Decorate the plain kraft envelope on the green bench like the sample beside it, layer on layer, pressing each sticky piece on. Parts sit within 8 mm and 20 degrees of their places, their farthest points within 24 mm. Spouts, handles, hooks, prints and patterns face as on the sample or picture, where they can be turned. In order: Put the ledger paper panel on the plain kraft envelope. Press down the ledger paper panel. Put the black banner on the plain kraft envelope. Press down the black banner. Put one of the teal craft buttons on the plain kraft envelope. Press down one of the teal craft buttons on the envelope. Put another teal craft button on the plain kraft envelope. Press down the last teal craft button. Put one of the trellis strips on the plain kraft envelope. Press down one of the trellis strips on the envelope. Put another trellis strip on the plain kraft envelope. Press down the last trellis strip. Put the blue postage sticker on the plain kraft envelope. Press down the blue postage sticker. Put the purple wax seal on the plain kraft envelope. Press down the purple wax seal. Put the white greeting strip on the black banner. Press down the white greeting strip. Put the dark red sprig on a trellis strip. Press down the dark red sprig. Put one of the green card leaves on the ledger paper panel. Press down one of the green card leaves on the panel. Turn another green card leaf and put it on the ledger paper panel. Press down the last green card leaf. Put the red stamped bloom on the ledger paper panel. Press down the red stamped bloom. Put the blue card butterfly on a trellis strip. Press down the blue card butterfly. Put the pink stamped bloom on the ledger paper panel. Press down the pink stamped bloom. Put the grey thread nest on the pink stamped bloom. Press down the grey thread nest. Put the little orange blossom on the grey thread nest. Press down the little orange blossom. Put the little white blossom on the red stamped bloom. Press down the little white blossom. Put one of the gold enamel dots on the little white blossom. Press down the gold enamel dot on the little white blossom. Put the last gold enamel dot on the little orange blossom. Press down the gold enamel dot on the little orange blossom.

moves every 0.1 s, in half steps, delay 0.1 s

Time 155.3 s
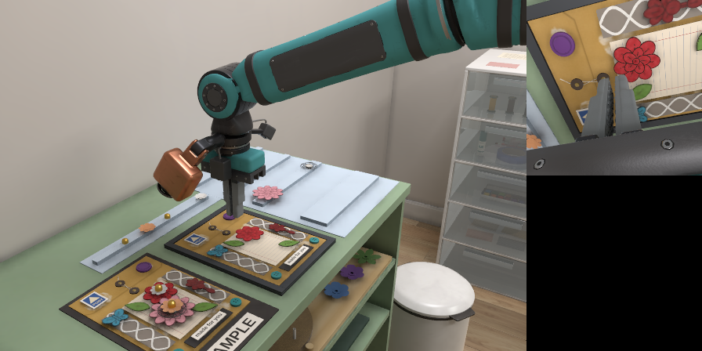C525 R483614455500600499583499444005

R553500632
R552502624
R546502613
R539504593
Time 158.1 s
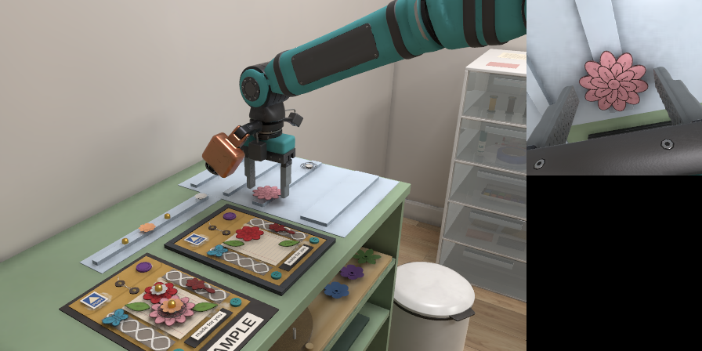C525 R497622491500600500583500444076

R500502497
hold
hold
hold
R502496499500500500485
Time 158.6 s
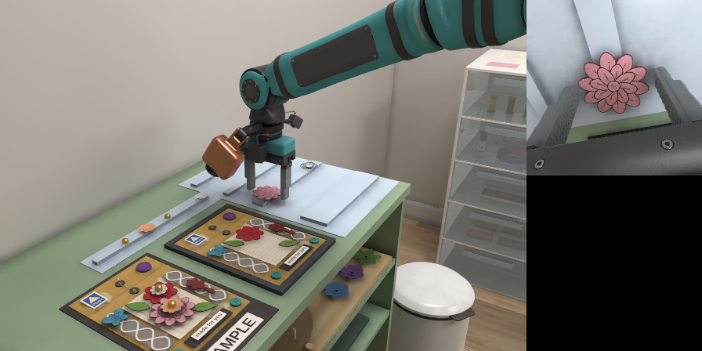C525 R497622491500600500583500444076

hold
hold
R500498497500500500494
R500496497
R500490497
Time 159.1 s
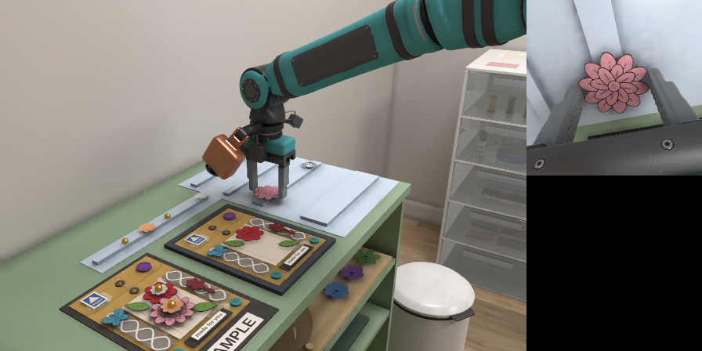C525 R497622491500600499583500444065

R501482494
R501472482
R500464463
R500462436
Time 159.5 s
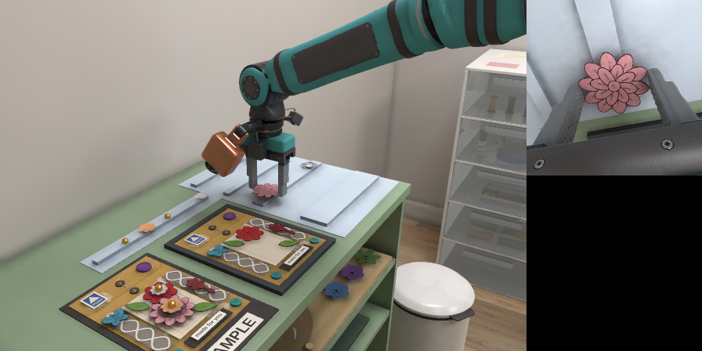C525 R497620490500600499583500444065

R499464408
R497472385
R495480369
R497488361
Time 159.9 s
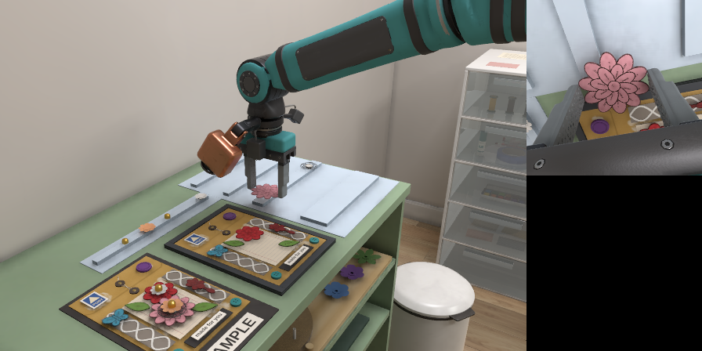C525 R496615477500600500583500444065

R497494358
R499498364
R498502372
R499508391
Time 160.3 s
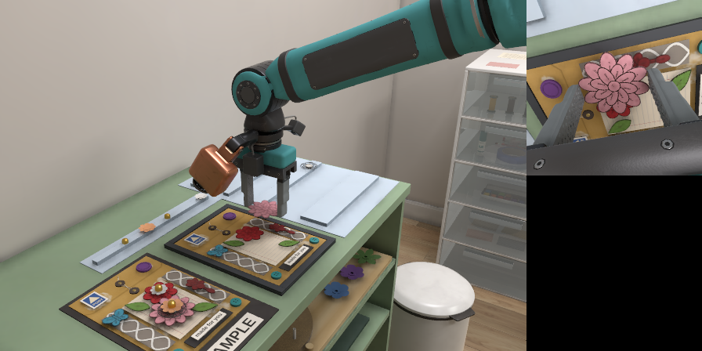C525 R496615456500600500583500444065

R499516408
R501520430
R501522447
R501520464
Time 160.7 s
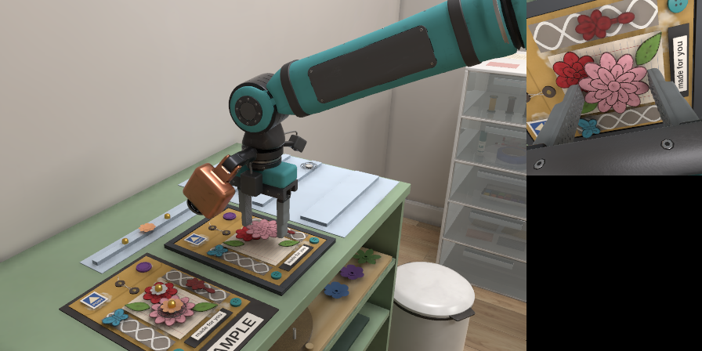C525 R495617442500600500583500444065

R501518477
R502518489
R501516494
R502514499
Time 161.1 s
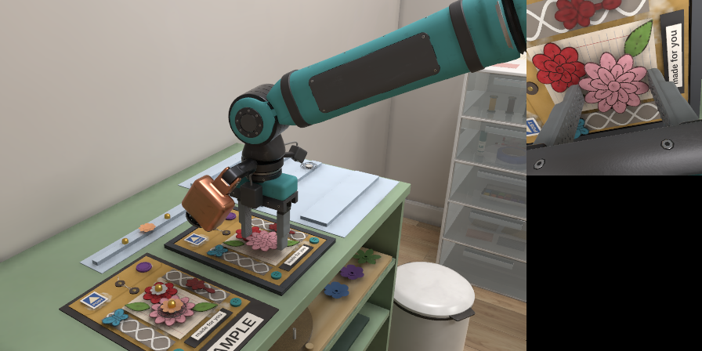C525 R495620438500600500583500444065

R502510499
R502506499
hold
hold
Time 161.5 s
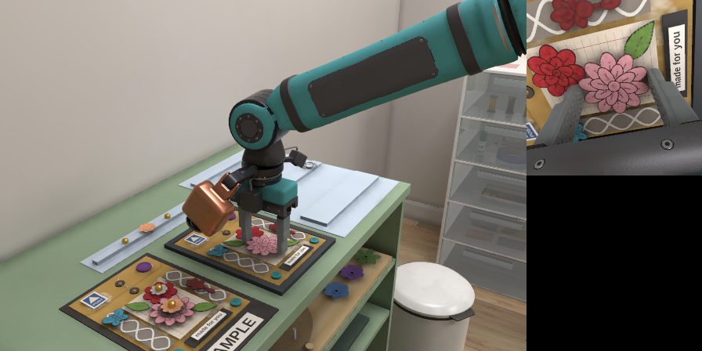C525 R495622438500600499583500444065

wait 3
R501498502
hold
hold
R503498500500500500510
R503498500500500500506
hold
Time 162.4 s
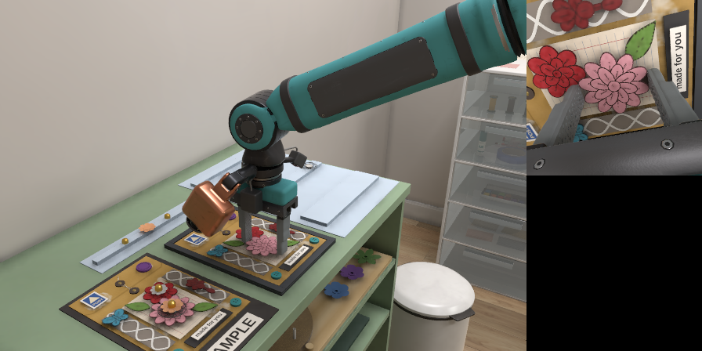C525 R495622439500600499583500444068

hold
hold
hold
hold
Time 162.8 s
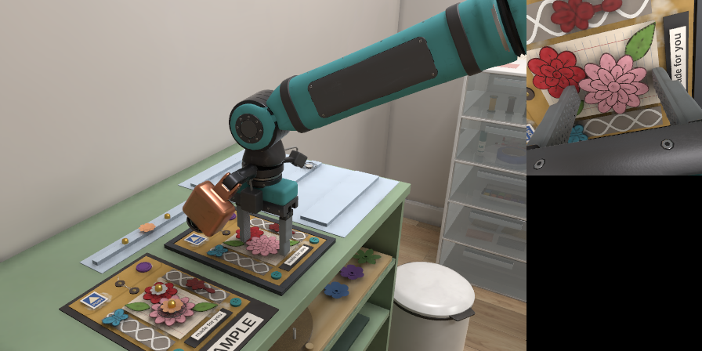C525 R495622439500600499583499444071

hold
R502494499
R502488499
R502486499
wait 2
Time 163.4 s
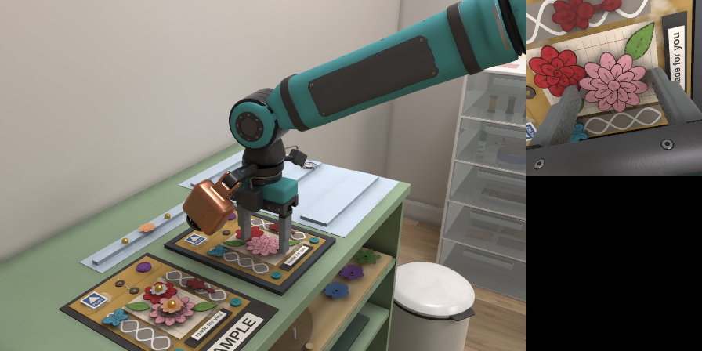C525 R495621439500600499583500444071

hold
hold
R502496499500500500460
R502496499500500500460
R502496499500500500460
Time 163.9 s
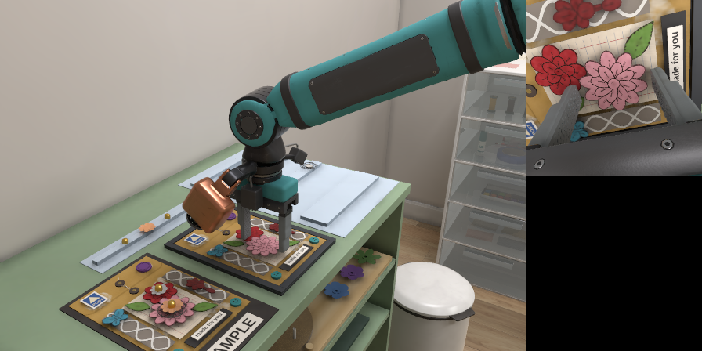C525 R495621439500600499583499444067

R500498500500500500462
hold
hold
R502500499
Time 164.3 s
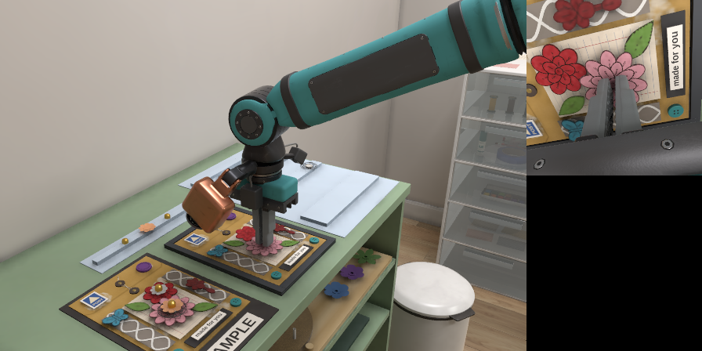C525 R495621439500600499583499444005

R502506499
R502510499
R502510499
R502508499
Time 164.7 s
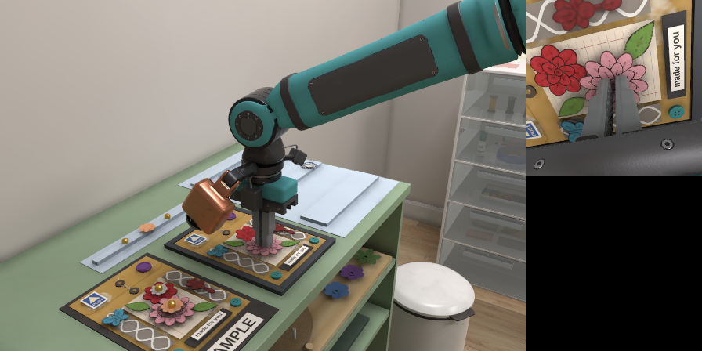C525 R495621439500600499583499444005

hold
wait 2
R502488499
R503472500
R507460512
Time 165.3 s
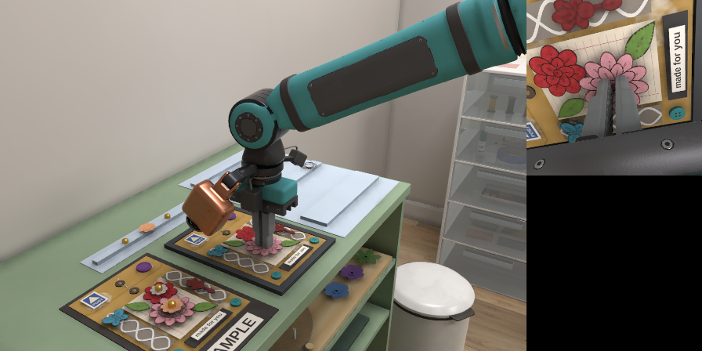C525 R495622439500600499583499444005

R511454529
R517462557
R525472584
R532482608
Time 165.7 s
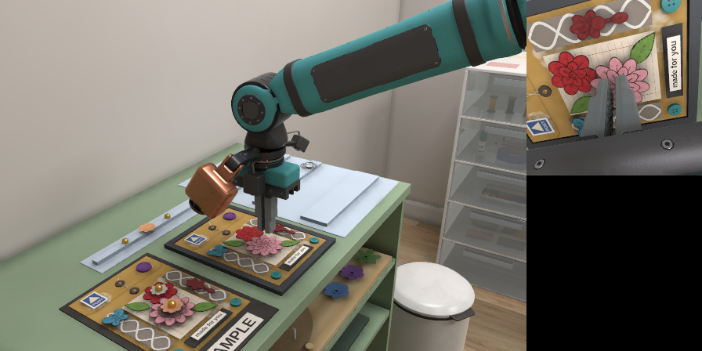C525 R497616443500600499583499444005

R539488623
R541494634
R542496638
R543496640
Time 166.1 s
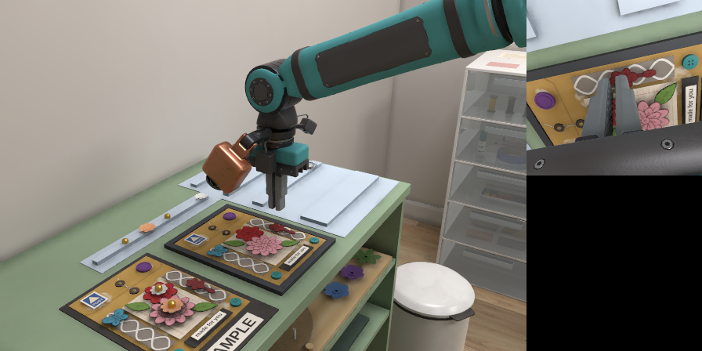C525 R502614462500600499583499444005

R543498640
R543496640
R543498640
R543498640
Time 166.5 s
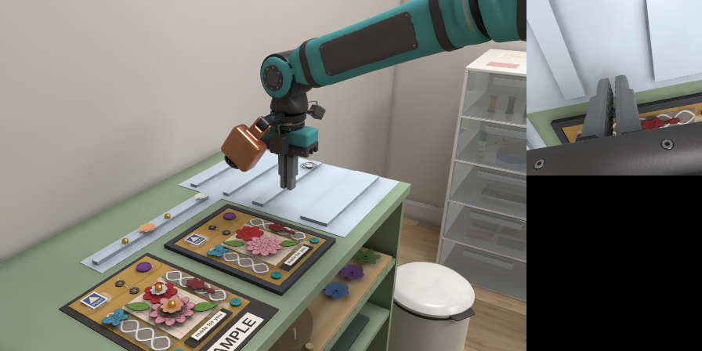C525 R508614483500600499583499444005

R542498638
R542498638
R541500636
R541504629
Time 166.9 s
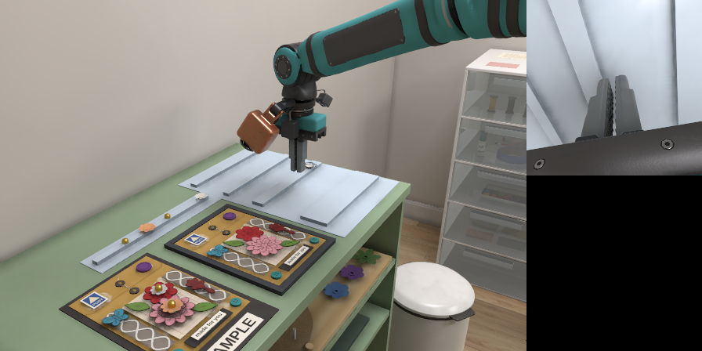C525 R514614504500600499583499444005

R537506617
R531508596
R523508575503502500500
R516508553
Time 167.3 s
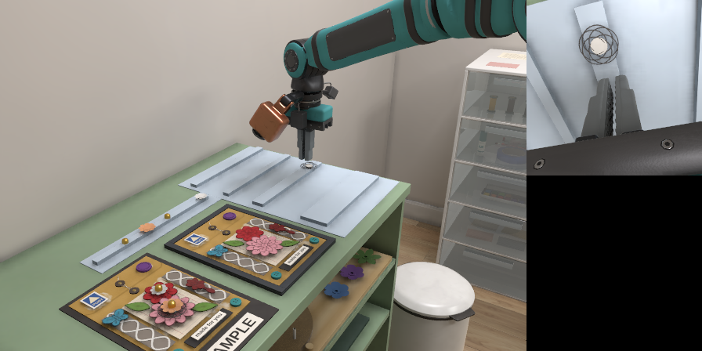C525 R520615523500600499583499444005

R511506534
R507502520
hold
hold
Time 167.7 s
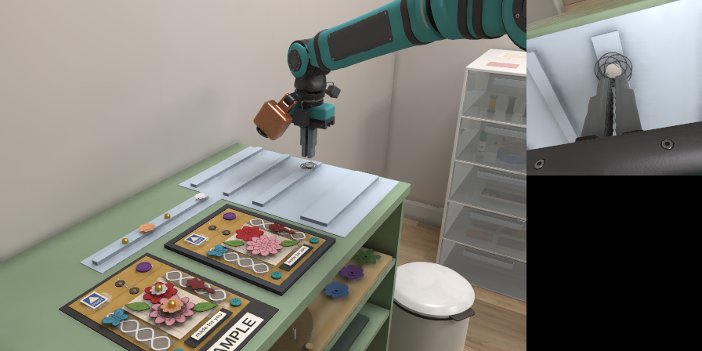C525 R521616528500600499583500444005

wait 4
R499496496
hold
hold
hold
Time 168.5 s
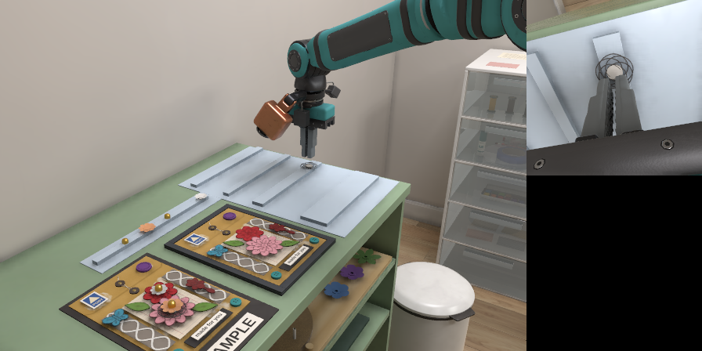C525 R521616528500600500583500444005

hold
R502504499500500500540
R504510499500498500540
R504520499500498500539
R506524501
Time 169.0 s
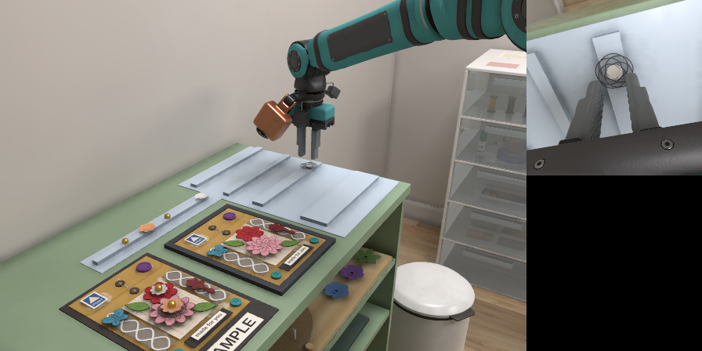C525 R521617528500600500583500444035

R504524499
R503522500
R502518499
R502512499
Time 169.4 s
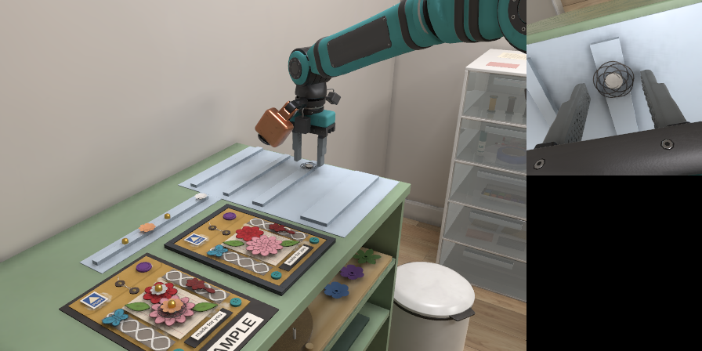C525 R522621528500600499583500444052

hold
R500502497
hold
hold
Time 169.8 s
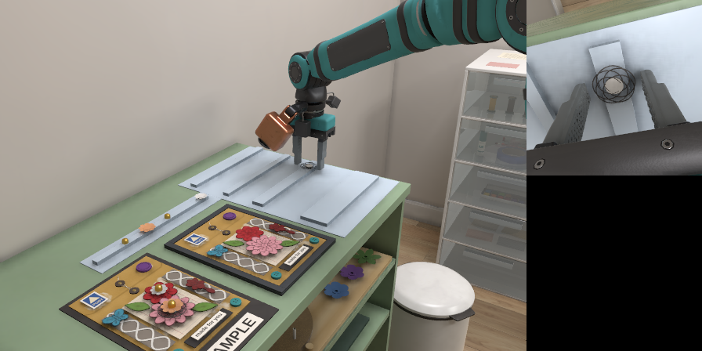C525 R522623528500600500583500444052

hold
hold
R502496499500500500484
hold
hold
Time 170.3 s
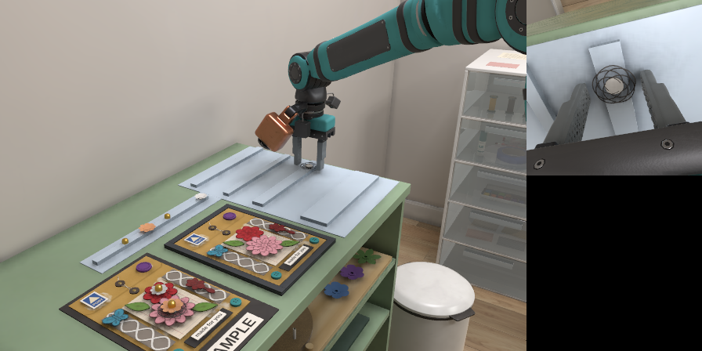C525 R522623528500600499583500444040

hold
R500492497
R500486497500500500495
R498474487
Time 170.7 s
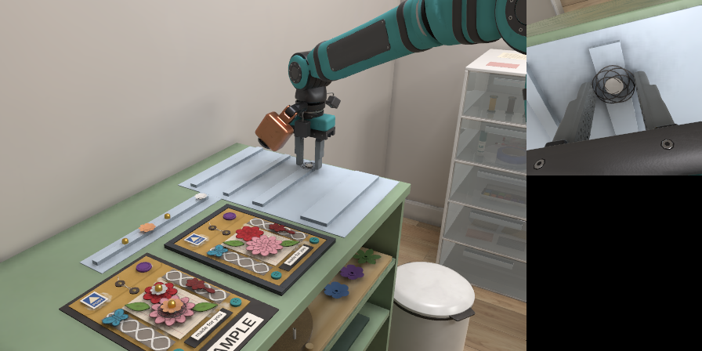C525 R522623528500600499583500444040

R494464472
R485458446
R477460418
R469466391
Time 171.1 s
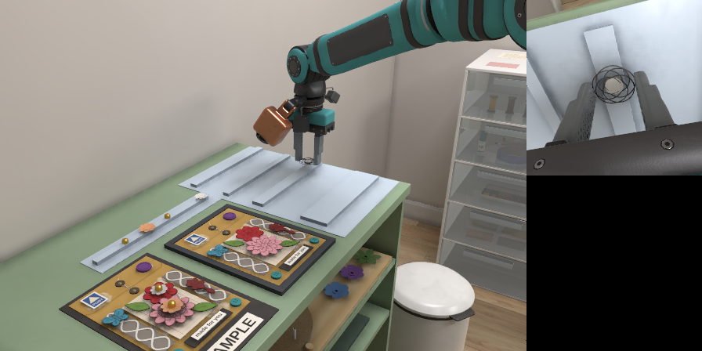C525 R521618524500600499583500444040

R463474369
R460482355
R457488348
R458494345
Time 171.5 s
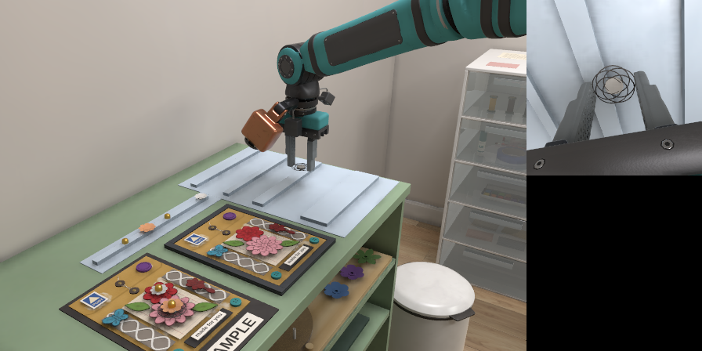C525 R515615505500600500583500444040

R456496346
R456498346
R456498346
R456498343
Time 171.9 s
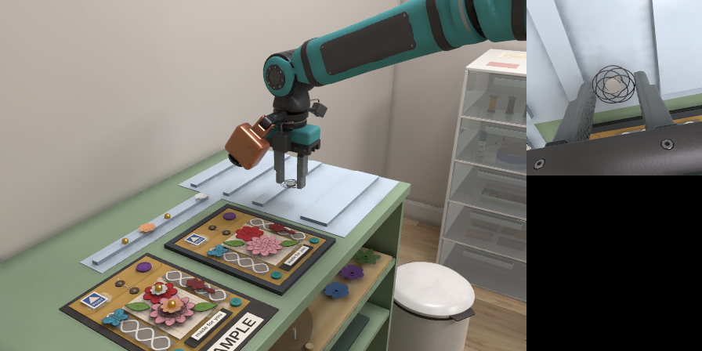C525 R508614482500600500583500444040

R455496344
R458498349
R460500358
R465506375
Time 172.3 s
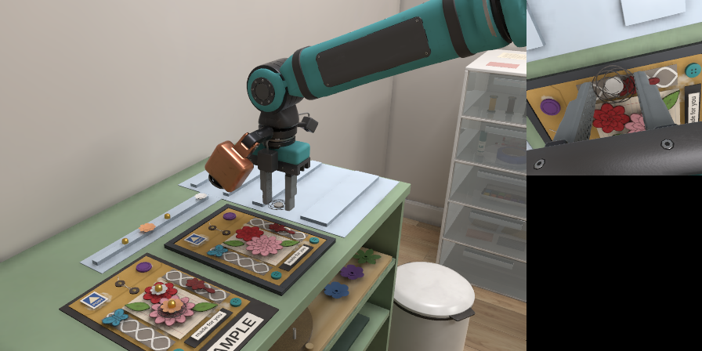C525 R501614459500600500583500444040

R469510394
R477514415
R481518434
R488518454
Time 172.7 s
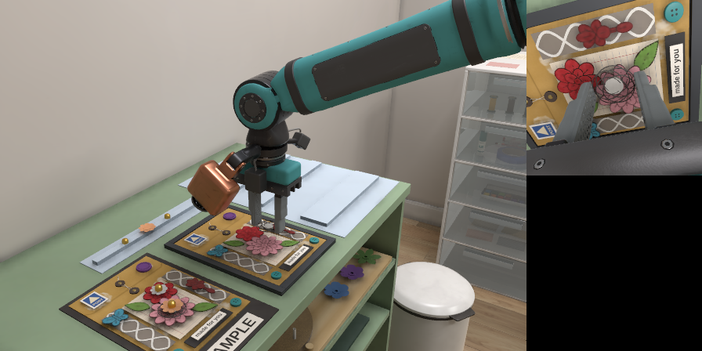C525 R497616443500600500583500444040

R493518470
R495516484
R498516491
R499514496
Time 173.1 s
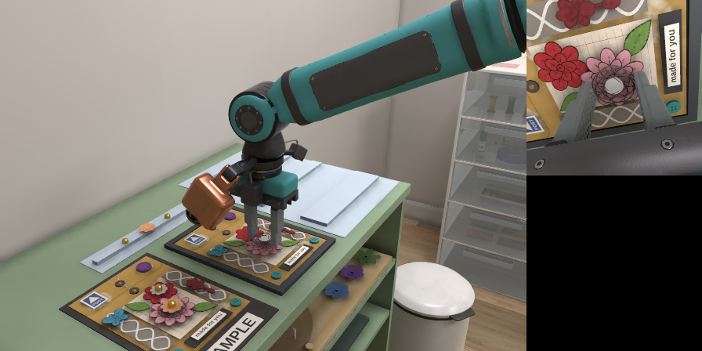C525 R495619438500600499583500444040

R502512499
R502508499
hold
hold
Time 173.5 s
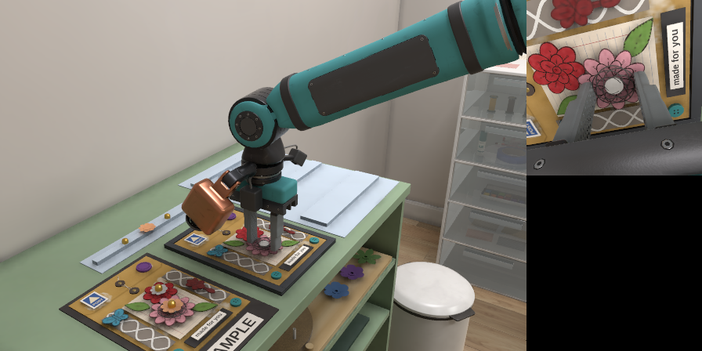C525 R495621438500600499583500444040

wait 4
R501498502
hold
hold
R503498500500500500510
R503498500500500500506
hold
